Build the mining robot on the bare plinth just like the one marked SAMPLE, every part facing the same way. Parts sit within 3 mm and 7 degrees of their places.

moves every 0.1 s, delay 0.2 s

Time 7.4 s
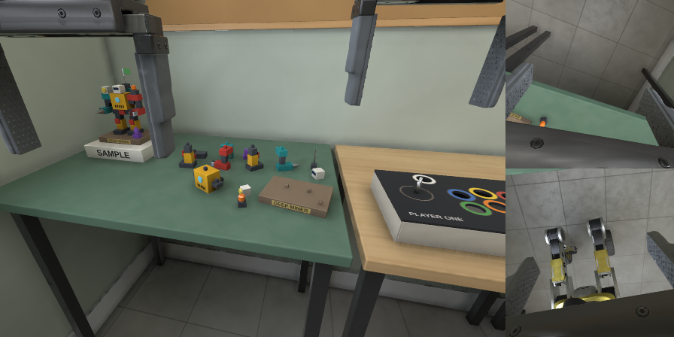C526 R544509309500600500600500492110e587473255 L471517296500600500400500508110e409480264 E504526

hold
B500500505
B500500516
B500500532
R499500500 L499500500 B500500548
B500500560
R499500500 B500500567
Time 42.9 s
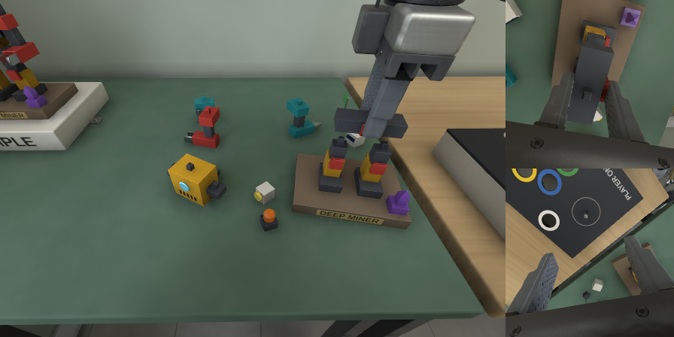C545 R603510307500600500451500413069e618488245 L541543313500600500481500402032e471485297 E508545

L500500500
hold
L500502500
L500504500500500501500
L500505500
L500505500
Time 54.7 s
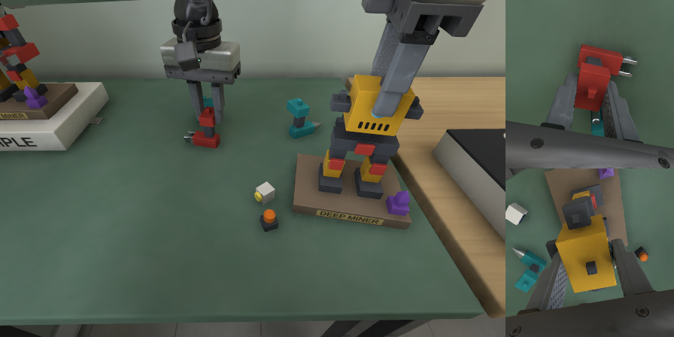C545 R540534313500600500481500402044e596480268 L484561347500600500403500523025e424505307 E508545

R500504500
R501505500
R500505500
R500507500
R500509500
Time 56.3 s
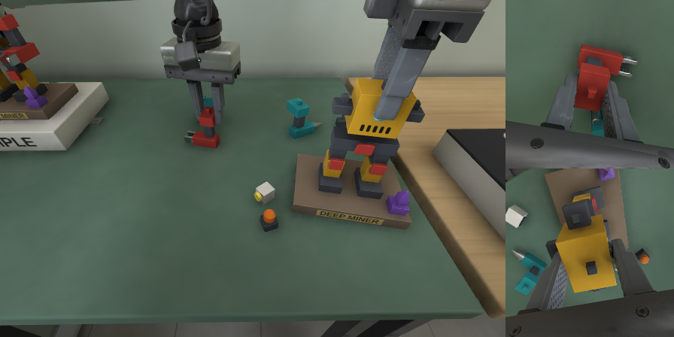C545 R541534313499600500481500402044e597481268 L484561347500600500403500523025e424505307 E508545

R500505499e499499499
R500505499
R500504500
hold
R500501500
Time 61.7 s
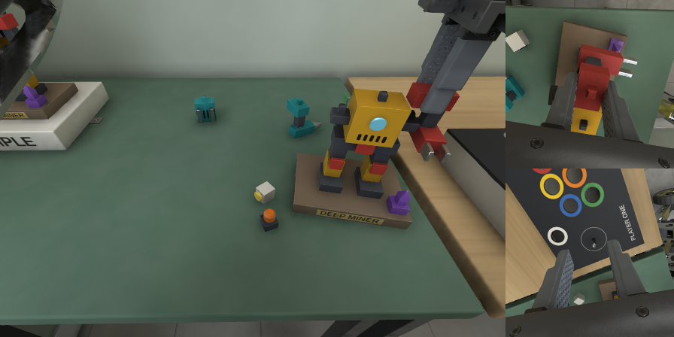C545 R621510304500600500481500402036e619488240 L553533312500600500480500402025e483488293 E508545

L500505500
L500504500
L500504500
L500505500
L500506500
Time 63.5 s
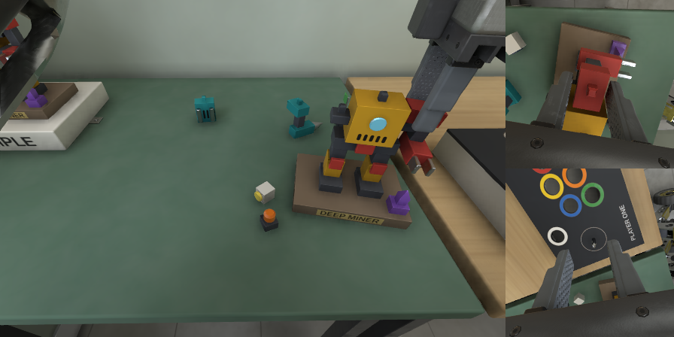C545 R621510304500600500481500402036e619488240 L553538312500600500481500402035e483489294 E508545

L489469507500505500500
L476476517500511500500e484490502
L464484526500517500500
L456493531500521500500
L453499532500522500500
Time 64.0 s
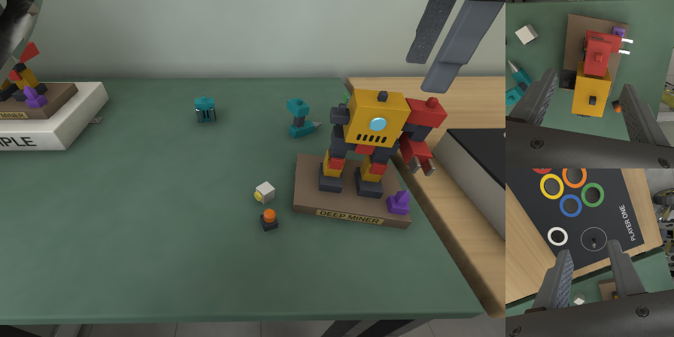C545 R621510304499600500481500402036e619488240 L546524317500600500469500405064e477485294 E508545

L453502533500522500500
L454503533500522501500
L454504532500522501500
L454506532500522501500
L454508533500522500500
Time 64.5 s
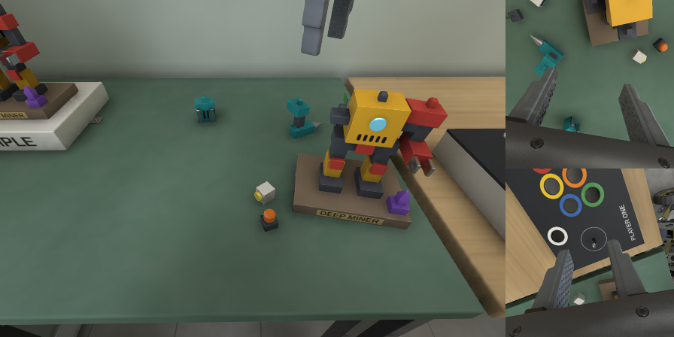C545 R621510304499600500481500402036e620488240 L521523334500600500435500424064e457488302 E508545

L455511532500522500500e472509506
L455514531501522500500
L456518531501522501500
L458525530500520501500
L461532528500519500500
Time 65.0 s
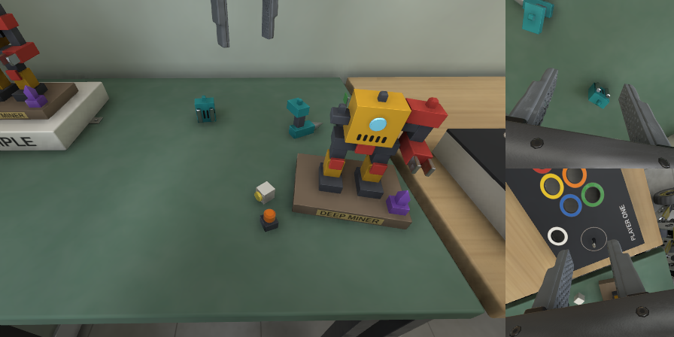C545 R621510304499600500481500402036e619488240 L497529351500600500410500456064e442494306 E508545

L467538523500516500500
L476543517500512500500
L487539510501507500500
L494530505501503500500
L498516501
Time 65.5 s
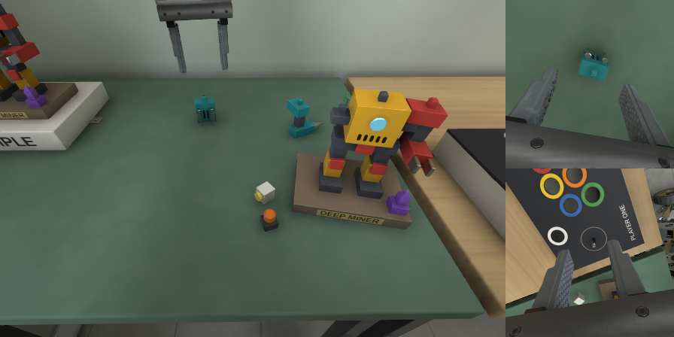C545 R621510304499600500481500402036e619488240 L480548363500600499401500483064e432505309 E508545

L499506500
hold
hold
L500506500500501500500
L500513501
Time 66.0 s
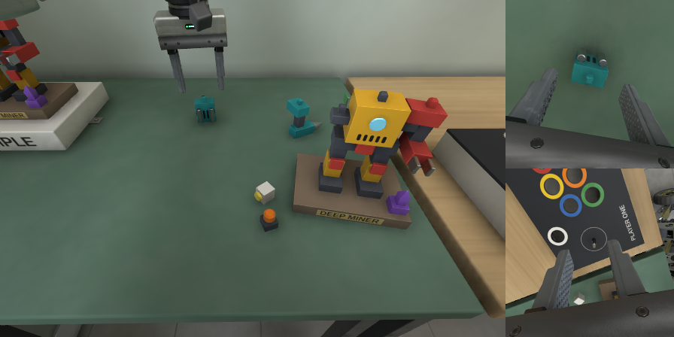C545 R621510304500600500481500402036e619488240 L479554364500600500401500485064e431507310 E508545

L500520501
L500522501
L500520500
L500517500500501500500
L500512500e500502501
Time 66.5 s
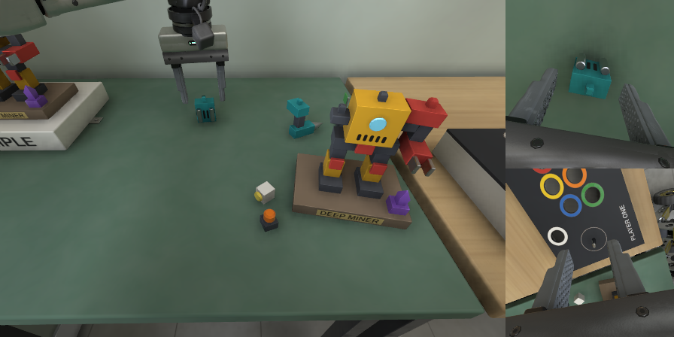C545 R621510304500600500481500402036e619488240 L479563364500600500401500486064e430512311 E508545

L500508500500500500463
L500504500
hold
L500501500
L500498500
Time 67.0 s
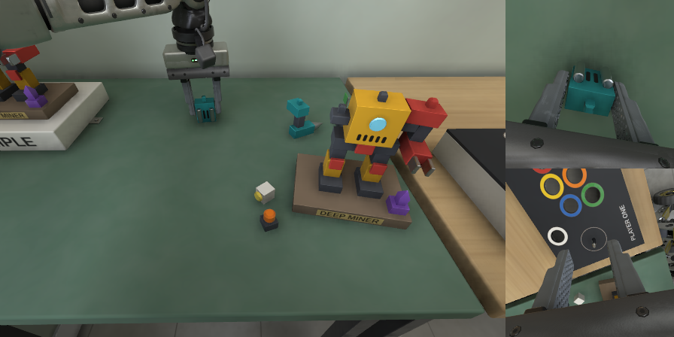C545 R621510304500600500481500402036e619488240 L479568364500600500401500486039e430512311 E508545

L501486499
L502471499500498500500
L507458495500491500500
L513452492500483500500
L520455488500476500500
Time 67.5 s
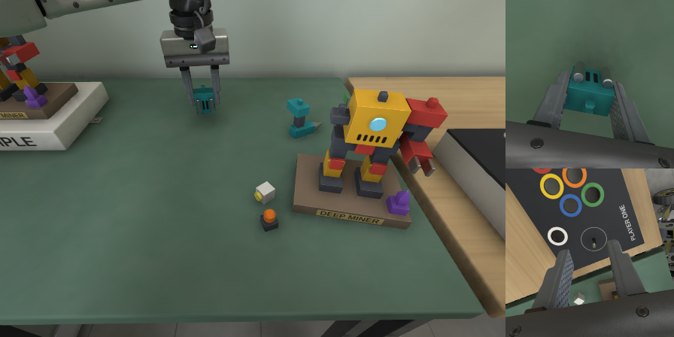C545 R621510304500600500481500402036e620488240 L480557363500600500402500481039e431508310 E508545

L524462486500471500500
L526471484500467500500
L528475483500465500500e519481495
L529480482500464500500e519482494
L529484482500463500500
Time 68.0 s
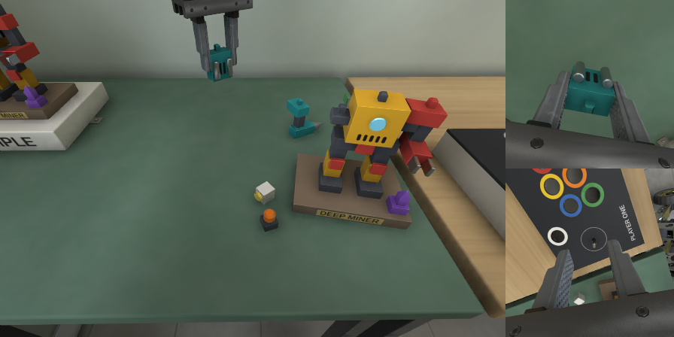C545 R621510304500600500481500402036e620488240 L493538355500600500426500433039e440497308 E508545

L529487482500463500500
L529488482500463499500
L530490482500462499500
L530492482500462500500
L530494482500462500500
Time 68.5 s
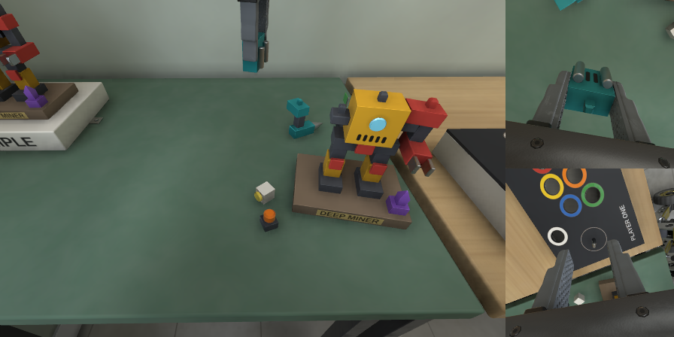C545 R621510304500600500481500402036e620488240 L508531346500600500484500401039e450491305 E508545

L530494481500462500500
L529495481500461499500e522489490
L530496482500461499500e524490489
L530497482500462500500
L530498482500462500500
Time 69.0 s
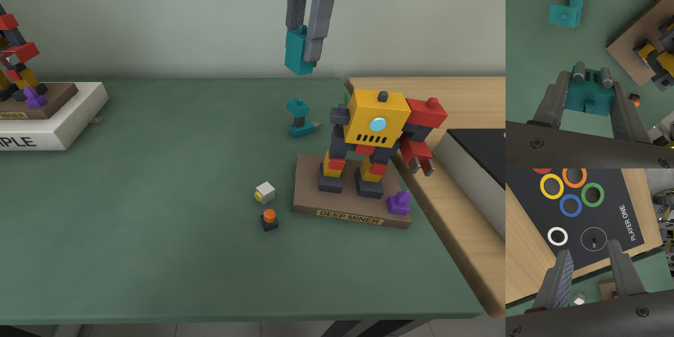C545 R621510304500600500481500402036e619488240 L524528336500600500552500414039e463486300 E508545

L528499482500464500500
L527499483500466500500
L525500485500468500500
L522502487500472500500
L514507491500481499500
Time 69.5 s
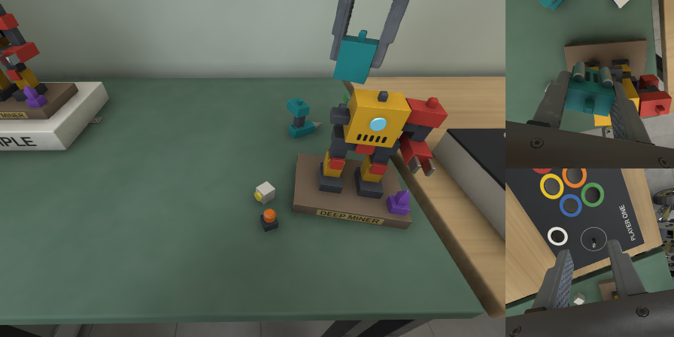C545 R621510304500600500481500402036e619488240 L539528327500600500593500463039e476484294 E508545

L507511495500490499500
L502508499
hold
L500500500
hold
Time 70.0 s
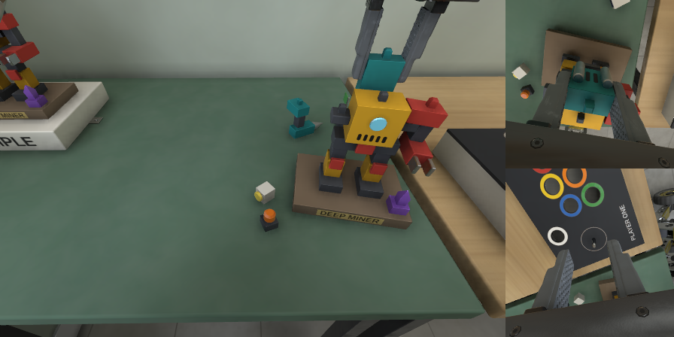C545 R621510304500600500481500402036e619488240 L543531324500600500598500480039e478485294 E508545

hold
L499501498500500501500
L499502495
L499503496
L500503498
L500504500
L500505500
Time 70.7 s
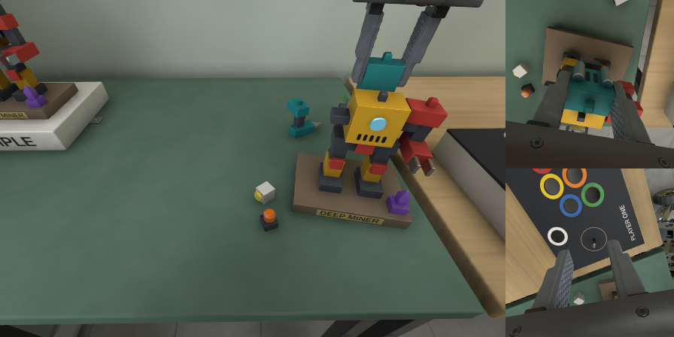C545 R621510304500600500481500402036e619488240 L543532323500600500598500480039e477484294 E508545

L500505500
L500505500
L500505500
L500505500
L500505500
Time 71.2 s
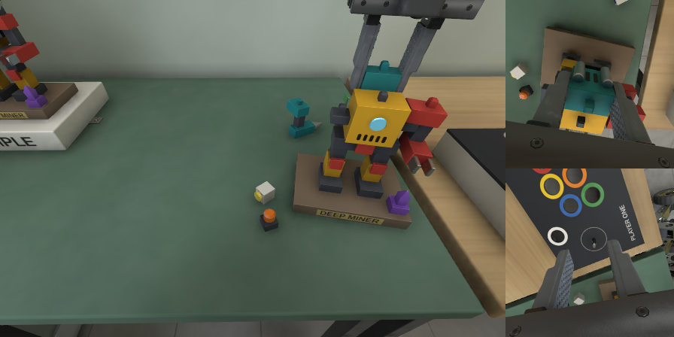C545 R621510304499600500481500402036e619488240 L543534323500600500598500481039e477485294 E508545

L500505500
hold
hold
L500501500500500500510
hold
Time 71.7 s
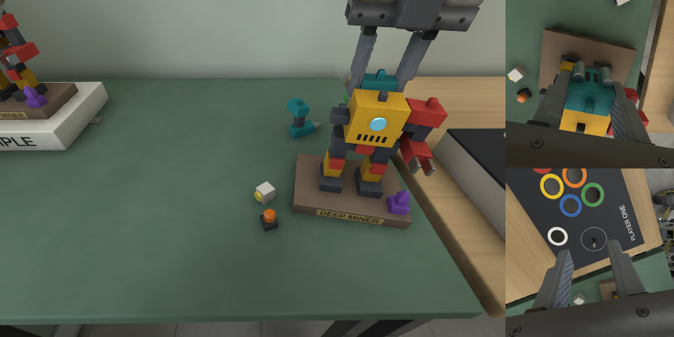C545 R621510304500600500481500402036e619488240 L543536323500600500598500480039e477485295 E508545

hold
hold
R498500501500499500500
R491500507500494500500
R481500515500487500500 L500498500
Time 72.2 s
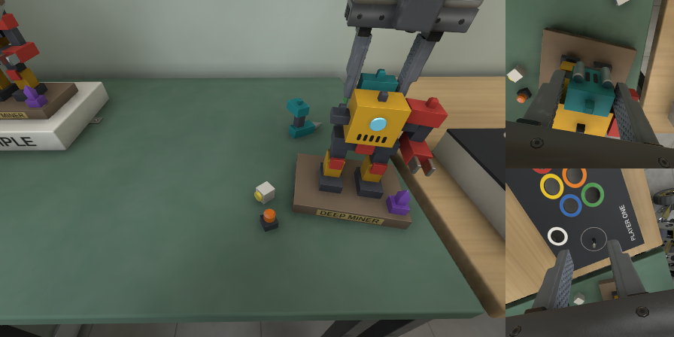C545 R620510305499600500481500402036e619488240 L543537323500600500598500480049e477486295 E508545

R473501522500481500500 L499487500
R467501526500477500500 L499475500
R463502528500474500500 L496469501500498500500
R461503530500472500500e480492527 L490471503500496500500
R461504531500472500500e478493528 L474480508500492500500e480487498
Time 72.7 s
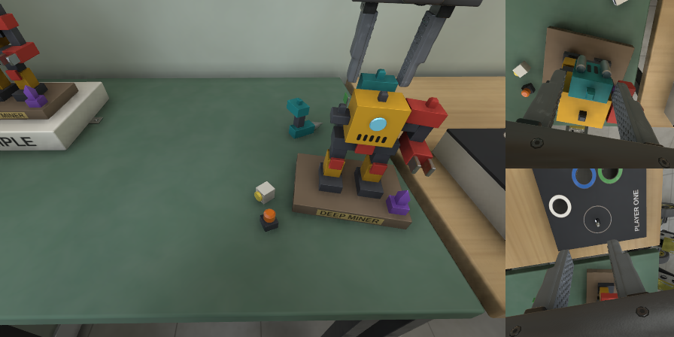C545 R606510316500600500516500401036e613485251 L542528323500600500598500482049e477484293 E508545

R460505531500472500500e477496529 L457490514500487500500e463484502
R460507531501472500500e477500530 L447497518500484500500
R461509531501472500500e475502530 L445500518500483500500
R462511530500473501500e473504530 L444502518500482500500
R461513530500473500500 L444504518500482500500
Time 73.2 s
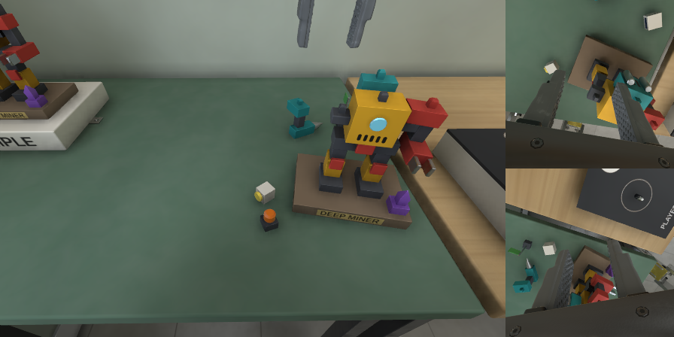C545 R585513332500600500563500422036e601483266 L521522330500600500600500505049e459477293 E508545

R461516530500473500500 L444508518500483500500
R462519529501473500500 L446511517500483500500
R464524528501474500500 L452517516500485500500
R466529527500476500500 L460522513500487501500
R469537525500478500500 L474524509500492501500
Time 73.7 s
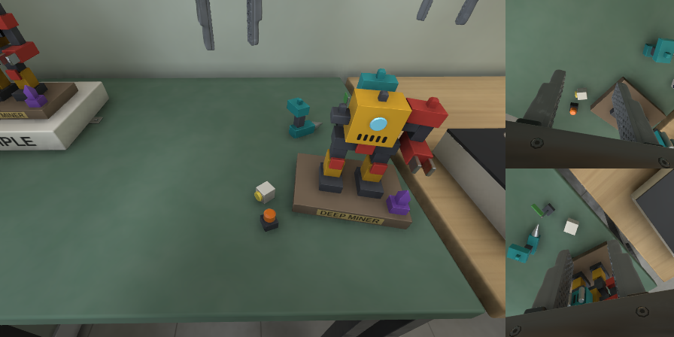C545 R565523348500600500592500462036e585488282 L492528339501600500593499535049e436478293 E508545

R473543522500480500500 L487521504500496501500
R480546516501485501500 L496512501
R487545511501490500500
R494537505501495500500e503511506 L500500500500500500500
R497527502500498500500
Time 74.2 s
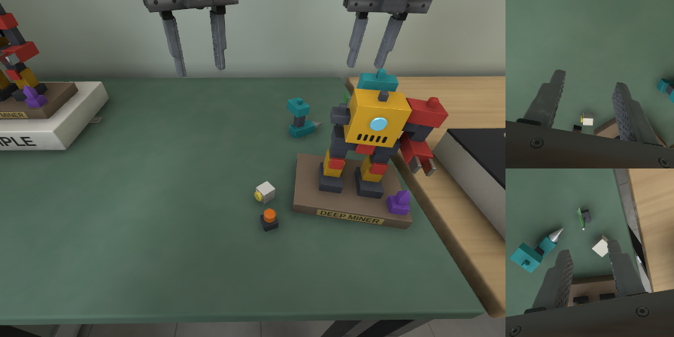C545 R552545358500600500600500493036e577500291 L484536342500600500590500543049e430480294 E508545

R499513500
R500505500
hold
hold
R500506500
R500512500
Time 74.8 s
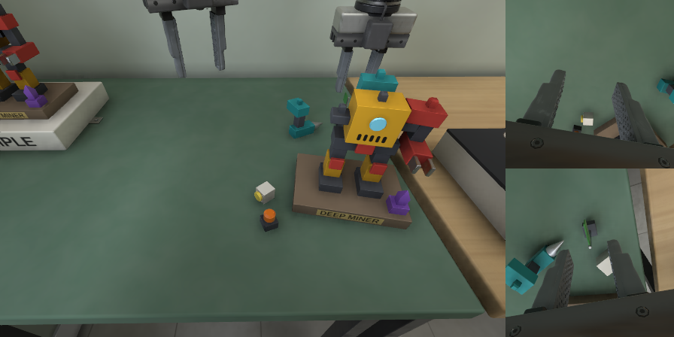C545 R551552359500600500600500495036e578502292 L484536342500600500590500543049e430480294 E508545

R501519500
R500523500
R500526500
R500525500
R500522500
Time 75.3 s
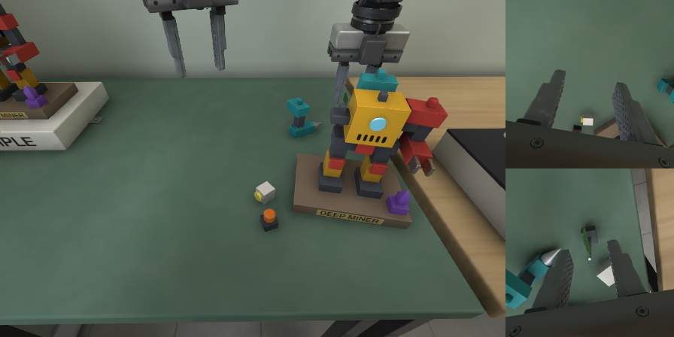C545 R551561359500600500600500495036e580506293 L484536342500600500590500543049e430480294 E508545

R500518500
R500513500
R500508500500500500471
hold
R500501500
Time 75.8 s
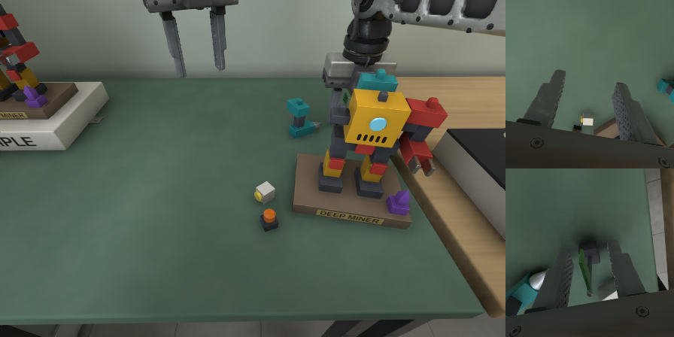C545 R551571359500600500600500495031e581510293 L484536342500600500590500543049e430480294 E508545

hold
R500499500
R500487500500501500500
R500472500
R499456497500503500500
R499448495500507500500
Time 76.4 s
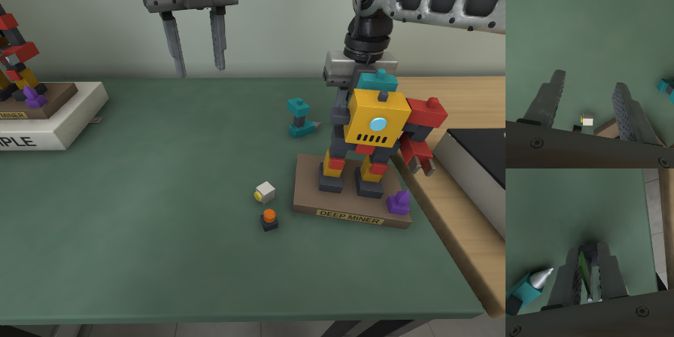C545 R551566359500600500600500494017e581507293 L484536342500600500590500543049e430480294 E508545

R498445491500512500500e494472491
R497447487500516500500e494471489
R496452484500522500500
R495458481500527500500
R495465477500530500500
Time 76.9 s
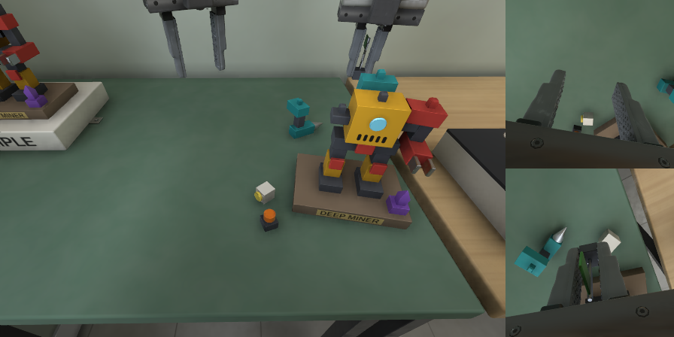C545 R550538353500600500595500469017e579494288 L484536342500600500590500543049e430480294 E508545

R495471475499533500500
R494477474499535500500
R493482473500536500500e508479481
R494486472500537500500e509479479
R494489472500538501500e508482479
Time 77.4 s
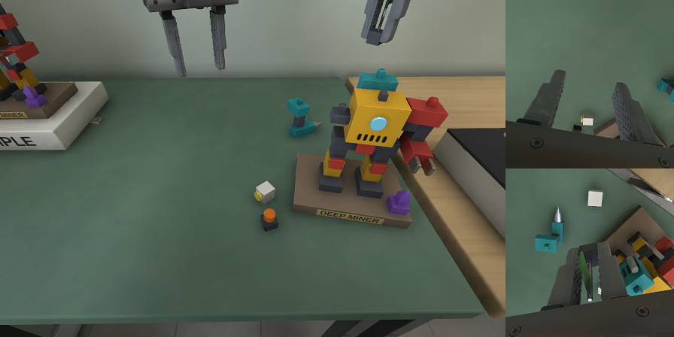C545 R547523340500600500561500420017e582483279 L484536342500600500590500543049e430480294 E508545

R493493473500538501500e507484480
R493495473500537500500e506485480
R494497475499534500500e504486482
R496500479499528500500e503489484
R497506487500518500500
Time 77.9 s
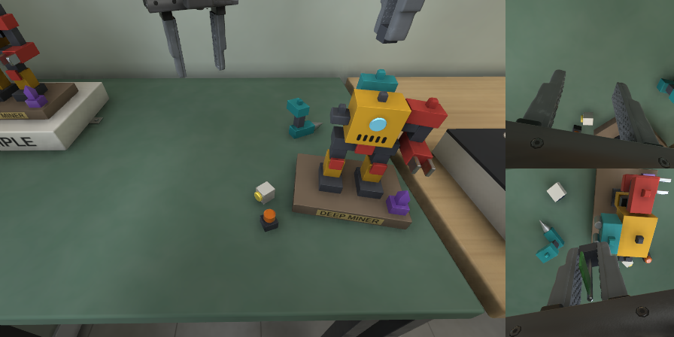C545 R543520326500600500498500400017e586474268 L484536342500600500590500543049e430480294 E508545

R499511494500509500500
R499509499
R500504500
hold
hold
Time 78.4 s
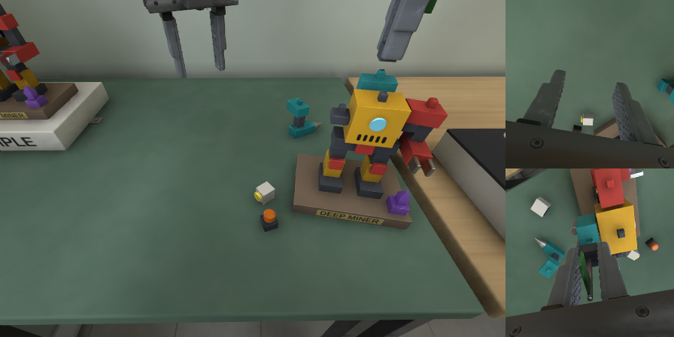C545 R543523322500600500481500402017e587473265 L484536342500600500590500543049e430480294 E508545

R501502500
R501505500
R501506500
R500506500
R500505500
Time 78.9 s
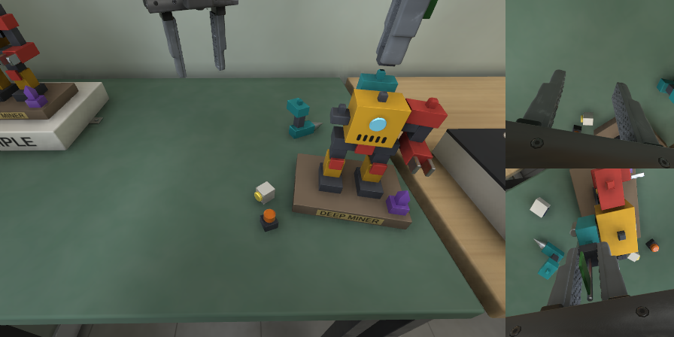C545 R543525322500600500481500402017e588473266 L484536342500600500590500543049e430480294 E508545

R500505500
R500505500
R500505500
R500505500
R500505500
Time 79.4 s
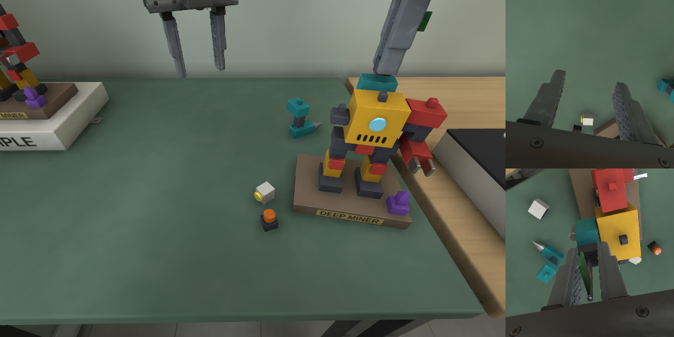C545 R543527322500600500481500402017e588474266 L484536342500600500590500543049e430480294 E508545

hold
hold
hold
R500501500500500500510
hold
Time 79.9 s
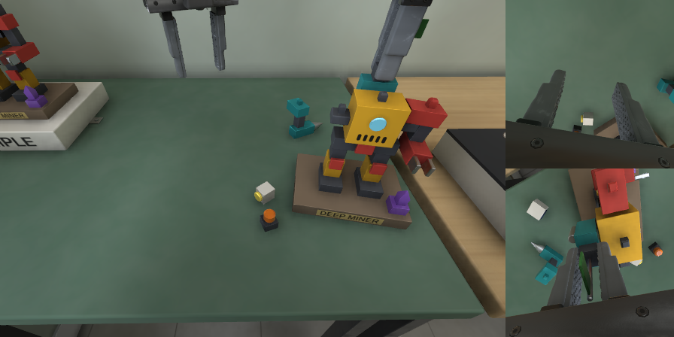C545 R543529322500600500481500402017e589474266 L484536342500600500590500543049e430480294 E508545

hold
hold
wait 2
R500493500
R500482500
R500469500
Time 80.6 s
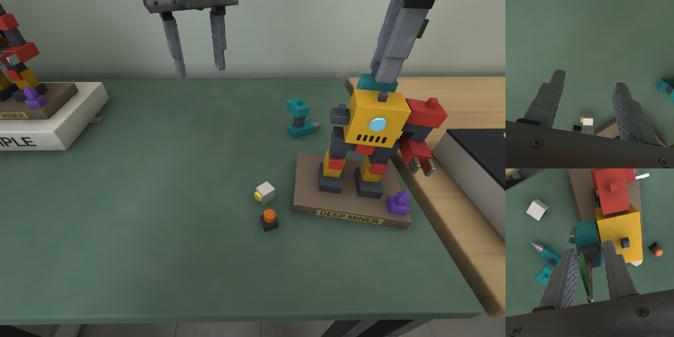C545 R543528322500600500481500402027e588474266 L484536342500600500590500543049e430480294 E508545

R500458500e487490494
R502459503500497500523
R505471509500492500500
R510488519500484500500
R514503528500476500500
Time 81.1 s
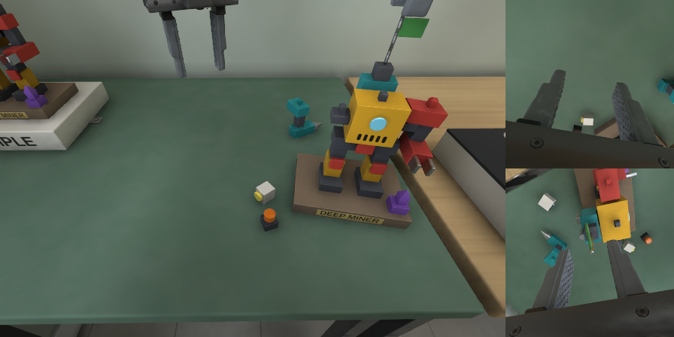C545 R544510324500600500486500401050e583471265 L484536342500600500590500543049e430480294 E508545

R516517531500473500500
R516529530500474500500
R513540526500477500500
R511548521500482500500e509519513
R508553515501486500500
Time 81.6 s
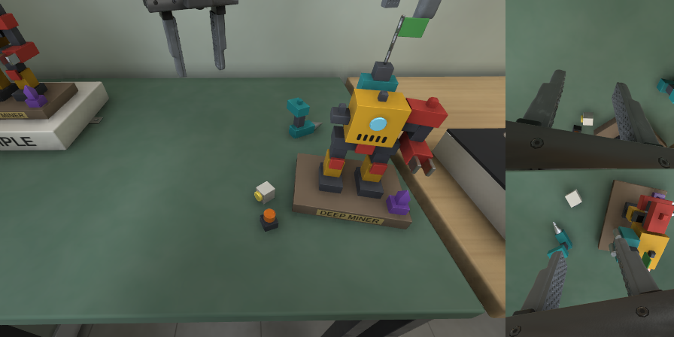C545 R551520338499600500530500405050e584481276 L484536342500600500590500543049e430480294 E508545

R506556511501490500500
R504555507500494500500
R502549504500497500500
R500540502
R500531501501499500500e503508504
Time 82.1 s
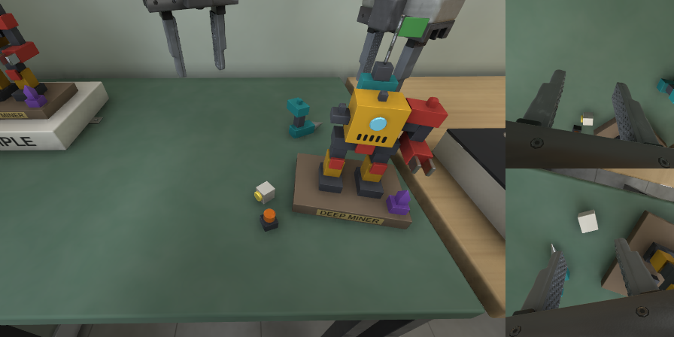C545 R554548344500600500545500411050e590491281 L484536342500600500590500543049e430480294 E508545

R500520500
R500508499
hold
hold
hold
